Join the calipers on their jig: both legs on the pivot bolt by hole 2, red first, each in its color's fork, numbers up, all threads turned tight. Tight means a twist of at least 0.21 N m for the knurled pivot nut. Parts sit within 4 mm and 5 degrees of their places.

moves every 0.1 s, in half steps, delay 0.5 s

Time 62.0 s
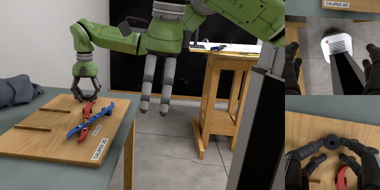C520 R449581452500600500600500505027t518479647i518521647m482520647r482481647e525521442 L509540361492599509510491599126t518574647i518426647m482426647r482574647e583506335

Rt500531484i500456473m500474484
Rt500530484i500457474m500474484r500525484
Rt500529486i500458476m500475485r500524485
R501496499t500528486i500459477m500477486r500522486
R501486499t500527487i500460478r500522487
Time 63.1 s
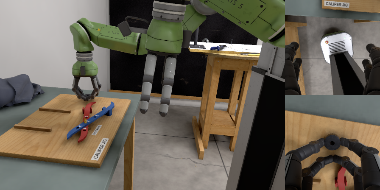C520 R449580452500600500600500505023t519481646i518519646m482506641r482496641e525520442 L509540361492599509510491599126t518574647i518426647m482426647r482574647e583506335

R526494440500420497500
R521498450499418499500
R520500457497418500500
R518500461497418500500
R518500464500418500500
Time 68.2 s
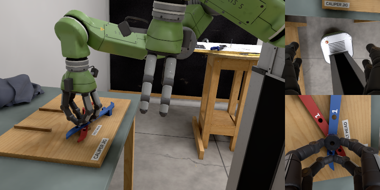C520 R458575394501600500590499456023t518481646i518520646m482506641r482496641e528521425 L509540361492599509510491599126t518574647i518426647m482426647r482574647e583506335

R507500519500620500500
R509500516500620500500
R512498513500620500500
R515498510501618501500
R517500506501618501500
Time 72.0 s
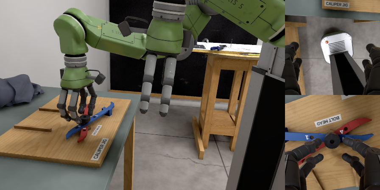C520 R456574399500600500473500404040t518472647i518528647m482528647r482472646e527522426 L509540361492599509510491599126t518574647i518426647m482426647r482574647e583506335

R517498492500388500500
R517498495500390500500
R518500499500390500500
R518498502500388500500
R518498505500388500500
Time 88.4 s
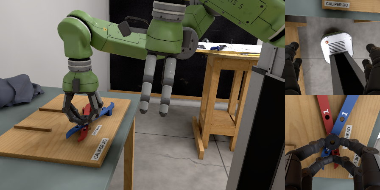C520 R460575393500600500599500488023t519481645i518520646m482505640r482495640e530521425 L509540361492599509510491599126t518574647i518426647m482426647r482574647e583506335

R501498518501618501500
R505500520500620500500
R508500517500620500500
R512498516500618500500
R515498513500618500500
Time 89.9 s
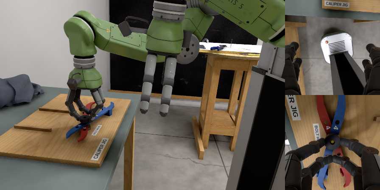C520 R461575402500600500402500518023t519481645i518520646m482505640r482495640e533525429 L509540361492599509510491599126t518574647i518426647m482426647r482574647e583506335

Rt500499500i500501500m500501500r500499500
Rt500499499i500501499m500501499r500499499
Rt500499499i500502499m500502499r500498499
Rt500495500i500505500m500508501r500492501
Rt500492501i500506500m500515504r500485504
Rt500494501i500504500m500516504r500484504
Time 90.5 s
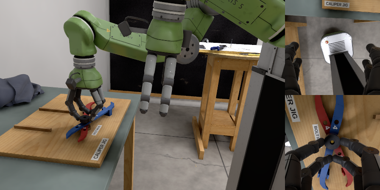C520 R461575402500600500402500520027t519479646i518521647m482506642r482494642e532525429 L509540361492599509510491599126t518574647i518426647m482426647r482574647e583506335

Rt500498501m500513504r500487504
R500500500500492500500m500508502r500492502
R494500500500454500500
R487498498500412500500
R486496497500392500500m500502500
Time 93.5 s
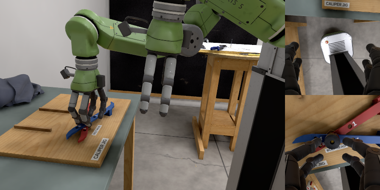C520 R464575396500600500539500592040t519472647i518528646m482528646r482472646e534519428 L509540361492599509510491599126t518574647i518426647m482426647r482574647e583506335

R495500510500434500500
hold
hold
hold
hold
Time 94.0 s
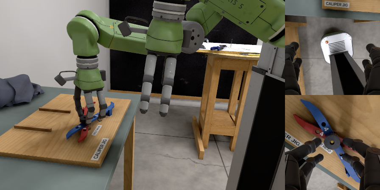C520 R463575400500600500432500574040t519472647i518528646m482528646r482472646e535517429 L509540361492599509510491599126t518574647i518426647m482426647r482574647e583506335

hold
R501500499
hold
R503500500
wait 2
Rt500503500i500498500m500498500r500502500
Rt500509500i500492500m500492500r500508500
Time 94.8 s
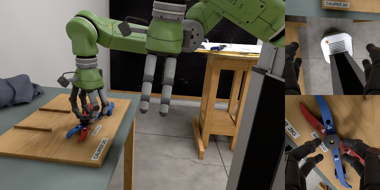C520 R463575401500600500420500560040t519472647i518528646m482528646r482472646e535516429 L509540361492599509510491599126t518574647i518426647m482426647r482574647e583506335

Rt500512500i500489500m500489500r500511500
Rt500505500i500490500m500489500r500510500
Rt500500499i500501500m500496500r500504500
Rt499503499i500498499
Rt499517494i500480492m500484493r500516493
Rt500529487i500462481m500467482r500533482
Rt500536480i500452469m500458471r500541471
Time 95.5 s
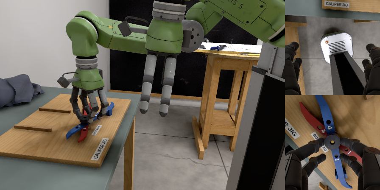C520 R463575401500600500420500560027t519479647i518522647m482521646r482480646e535516429 L509540361492599509510491599126t518574647i518426647m482426647r482574647e583506335

Rt500532482i500455472m500472481r500528481
Rt500530485i500458476m500476485r500524485
Rt500527487i500460479m500478488r500522488
Rt500526488i500461480m500480489r500520489
R503498500500508500500t500525489i500463482m500481490r500519490
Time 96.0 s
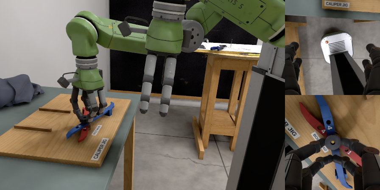C520 R463576401500600500420500560023t518482646i518521646m482505641r482495641e535516429 L509540361492599509510491599126t518574647i518426647m482426647r482574647e583506335

R506498495500548500500t500524489i500464482m500482490r500518490
R512500489501594501500t501523490i499466484m500484491r500516491
R510500485501616501500t501522491i499468485m500485492r500515492
R507500485500620500500i499468486m500486493r500514493
R502500484500620500500t500521491i499469486
R499500484500618500500i499470487m500487493r500513493
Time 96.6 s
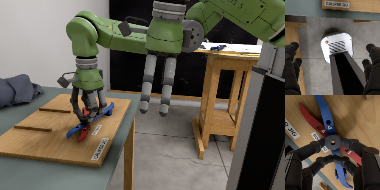C520 R463575401500600500421501561023t518482646i518521646m482505642r482495641e535516429 L509540361492599509510491599126t518574647i518426647m482426647r482574647e583506335

R495500486500620500500t500520492i499471488m500488494r500512494
R492500486500620500500i499472488
R490500490500620500500i499472488m500489494r500511494
R487500493500620500500t500519492i499473488
R486500497500618500500i499473489m500490495r500511495
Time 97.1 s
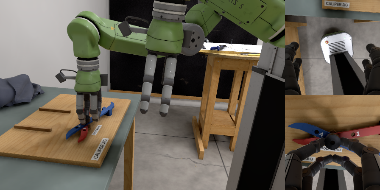C520 R465576397500600500509500600023t519481647i518521646m482505642r482495642e535519428 L509540361492599509510491599126t518574647i518426647m482426647r482574647e583506335

R486500500500620500500i499473489r500510495
R486500502500620500500i499473489
R487500507500620500500i499473489
R488500511500620500500i499473489
R490500512500620500500i499473489
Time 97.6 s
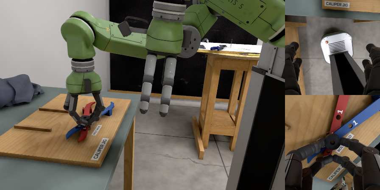C520 R462576393500600500589500545023t518481647i518521646m482506642r482495642e531520426 L509540361492599509510491599126t518574647i518426647m482426647r482574647e583506335

R493500515500620500500i498473489
R497500517500620500500i498473489
R501500518500618500500i498473489
R504500518500620500500i498473489
R508500517501620501500t501519493i498473489
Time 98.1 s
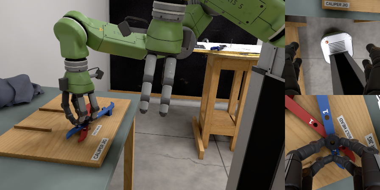C520 R457576394500600500573500431023t518481647i518521646m482506642r482495642e528521425 L509540361492599509510491599126t518574647i518426647m482426647r482574647e583506335

R511500514501618501500i498474489
R514500512500620500500i498474489
R517500509500620500500i498474489
R518500505500620500500t500518493i498474490m500491496r500509496
R518500502500612500500i498475490
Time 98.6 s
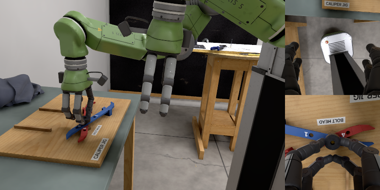C520 R456576399500600500470500405023t518481647i518521646m482506642r482495642e528522427 L509540361492599509510491599126t518574647i518426647m482426647r482574647e583506335

R511500500500570500500i498476490m500492496r500508496
R506500500500524500500t500517493i498476490
Ri498477490m500493496
Ri498477491r500507497
Rt500513496i498482494m500494498r500506498
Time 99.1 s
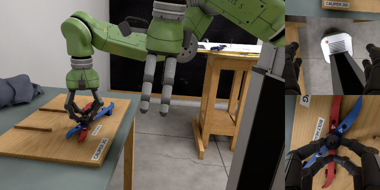C520 R460576402500600500401500485024t519481647i518520646m482506642r482495642e531524428 L509540361492599509510491599126t518574647i518426647m482426647r482574647e583506335

Rt500504498i499494498m500498499r500502499
Rt500499500i500501500m500500501r500499500
Rt500499500i500501500m500501500r500499500
Rt500498500i500501500m500502500r500498500
Rt500498500i500502500m500502500r500498500
Rt500495500i500505500m500508501r500492501
R501498501t500493500i500509500m500516503r500484503
Rt500495500i500506500m500516503r500484503
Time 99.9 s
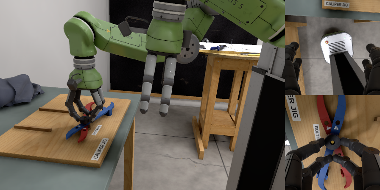C520 R461576402500600500401500516027t518479647i518522647m482507643r482493643e532525429 L509540361492599509510491599126t518574647i518426647m482426647r482574647e583506335

Ri500502499m500512502r500487502
Ri500498499m500507501r500493501
Ri500498500r500496501
R500498500500492500500
R494498500500452500500t500500499
R487498498501410501500
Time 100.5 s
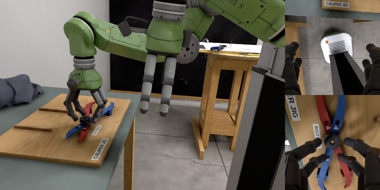C520 R461576402500600500401500516042t518472647i518530647m482522646r482478645e532525429 L509540361492599509510491599126t518574647i518426647m482426647r482574647e583506335

R483498497501388501500m500501500
R485496493500384500500
R488494490500384500500
R490494487499384501500
R495496486500384500500
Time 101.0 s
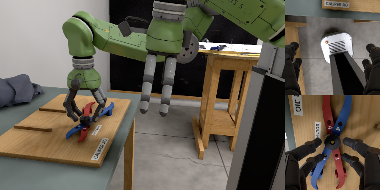C520 R460576402500600500400500492040t518472647i518528647m482527646r482473647e532525428 L509540361492599509510491599126t518574647i518426647m482426647r482574647e583506335

R498498483500384500500
R500498483500384500500
R506498483500384500500
R510498485500384500500
R512500486500384500500
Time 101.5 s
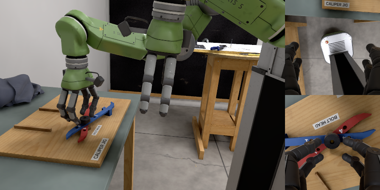C520 R456575399499600500461500408040t518472646i518528647m482528646r482473647e528522427 L509540361492599509510491599126t518574647i518426647m482426647r482574647e583506335

R514500489500384500500
R517500492500384500500
R518498496500384500500
R518498499500384500500
R520500503500384500500
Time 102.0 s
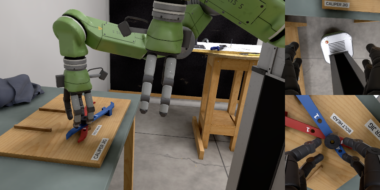C520 R457575395500600500563500423040t518472646i518528647m482528646r482473647e527521425 L509540361492599509510491599126t518574647i518426647m482426647r482574647e583506335

R518500508500384500500
R515500510500384500500
R512500513500384500500
R511502514500384500500
R509502516500392500500e510500507
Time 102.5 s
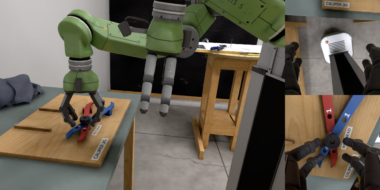C520 R461575393500600500598500520040t518472646i518528647m482528646r482473647e530520425 L509540361492599509510491599126t518574647i518426647m482426647r482574647e583506335

R505502511500432500500e504502504
R501500504500476500500e501502501
R501500501500496500500
hold
Rt500502500i500497500m500498500r500503500
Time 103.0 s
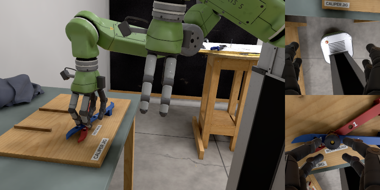C520 R465576396500600500528500596040t518472646i518528647m482528646r482473647e534519428 L509540361492599509510491599126t518574647i518426647m482426647r482574647e583506335

Rt500508500i500492500m500492500r500508500
Rt500511500i500488500m500489500r500512500
Rt500511500i500488500m500489500r500512500
Rt500502499i500496498m500497499r500504498
Rt500515493i500477489m500481491r500519490
Rt500527485i500460476m500466479r500534478
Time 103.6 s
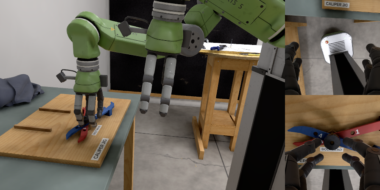C520 R465576397500600500507500600040t518472646i518528647m482528646r482473647e535519428 L509540361492599509510491599126t518574647i518426647m482426647r482574647e583506335

Rt500534480i500454469m500461473r500538473
Rt500533481i500455470m500471480r500528480
Rt500534481i500452469m500469480r500530480
hold
Ri500452468
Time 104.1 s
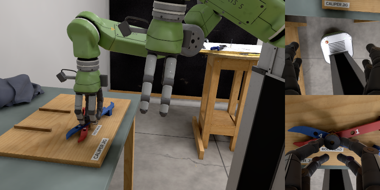C520 R465576397500600500508500600026t518478647i518521647m482517646r482485646e535519428 L509540361492599509510491599126t518574647i518426647m482426647r482574647e583506335

hold
R501498499500508500500m500469478r500530478
R500498494500548500500
R497500489500590500500
R495500486500608500500
R490498487500612500500
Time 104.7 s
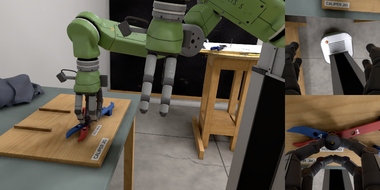C520 R465576397500600500508500600022t518481645i518520646m482506641r482496640e535519428 L509540361492599509510491599126t518574647i518426647m482426647r482574647e583506335

R488498490500614500500
R487498493500614500500
R486498497500612500500
R486500500501614501500
R486498502501614501500
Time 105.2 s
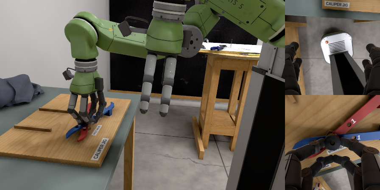C520 R464576395500600500559500581022t518481645i518520646m482506641r482496640e533520427 L509540361492599509510491599126t518574647i518426647m482426647r482574647e583506335

R487498507500612500500
R488498511500612500500
R490498512500610500500
R494498511500586500500
R497498508501560501500
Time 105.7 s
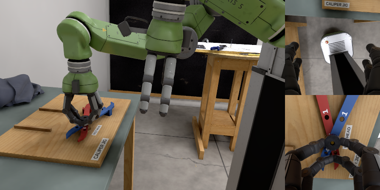C520 R460576393500600500599500488022t518481645i518520646m482506641r482496640e529521425 L509540361492599509510491599126t518574647i518426647m482426647r482574647e583506335

R498498507501548501500
R498498507500546500500
R501498507500546500500
R501498507500546500500
R501498507500546500500
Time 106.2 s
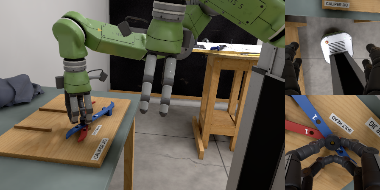C520 R456576395500600499545499411022t518481645i518520646m482506641r482496640e527521425 L509540361492599509510491599126t518574647i518426647m482426647r482574647e583506335

R501498507500546500500
R503498509500546500500
R504498507501546501500
R504498507501546501500
R504498507500548500500
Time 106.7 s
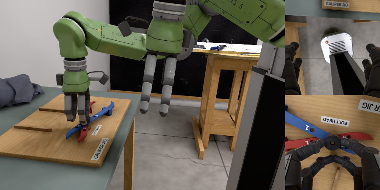C520 R456576397500600500503500400022t518481645i518520646m482506641r482496640e527522426 L509540361492599509510491599126t518574647i518426647m482426647r482574647e583506335

R504500507500548500500
R505498506500544500500
R504498504500528500500
hold
hold
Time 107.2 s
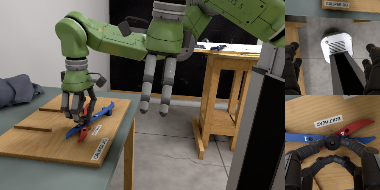C520 R456576399499600500461500408022t518481645i518520646m482506641r482496640e528523427 L509540361492599509510491599126t518574647i518426647m482426647r482574647e583506335

R503500503500514500500
R504500504500526500500
R506500503500528500500
R506500503500526500500
R504500502500518500500t502533482i499452468
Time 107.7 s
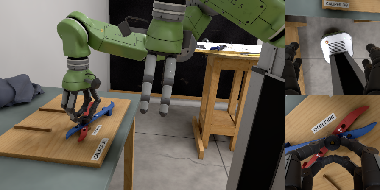C520 R457576400499600500436500423022t517481645i518520646m482506641r482496640e529523427 L509540361492599509510491599126t518574647i518426647m482426647r482574647e583506335

Ri499452467
Ri499452468
R501500501i498452468
Ri498452468
Ri498452468
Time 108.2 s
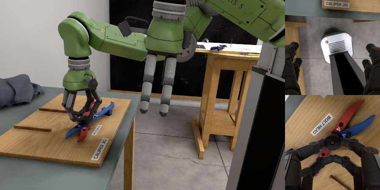C520 R458576401499600500423499436022t517481645i518520646m482506641r482496640e530524428 L509540361492599509510491599126t518574647i518426647m482426647r482574647e583506335

Rt501526488i499461479m500475485r500524485
Rt500509497i499485495m500491496r500509496
Rt500499500i500500501m500500501r500500501
Rt500499500i500501500m500501500r500499500
Rt500499499i500501499m500501499r500499499
Rt500498500i500501499m500501499r500499499
Rt500494500i500505500m500507501r500492501
Rt501491501i500507500m500515503r500484503
Rt501494501m500516503r500482504
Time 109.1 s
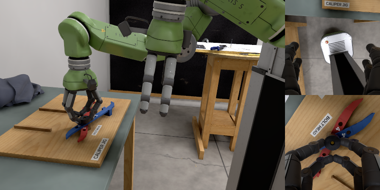C520 R458576401500600500421500438025t517480645i518521646m482507642r482495642e530524428 L509540361492599509510491599126t518574647i518426647m482426647r482574647e583506335

Rt501498501i500502501m500513503r500486504
Rt500501501r500491503
Rm500504501
Rt500501500
hold
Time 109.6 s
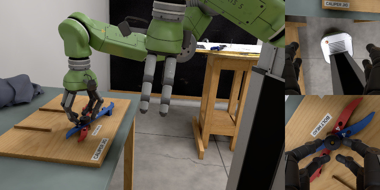C520 R458576401500600500421500439039t518472646i518527646m482517644r482484643e530524428 L509540361492599509510491599126t518574647i518426647m482426647r482574647e583506335

hold
R503486500
R503468500
R503448500498500504500
R506436503497500511500t500497500i500503500m500503501r500497500
R510438505492496521500t500492500i500508500m500509501r500491500
R513448505491494528500t500490500i500510499m500510500r500490499
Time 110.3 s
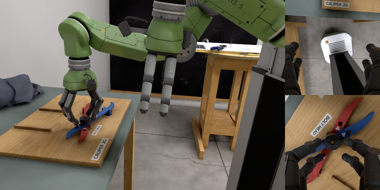C520 R458576401500600500421500439039t518472647i518528647m482527646r482473647e530524428 L509540361492599509510491599126t518574647i518426647m482426647r482574647e583506335

R514458506491496531500r500492500
R515462505489496532500i500504500
R515464505489496532500m500502500
R517464506489496532500
R520462506491494531500
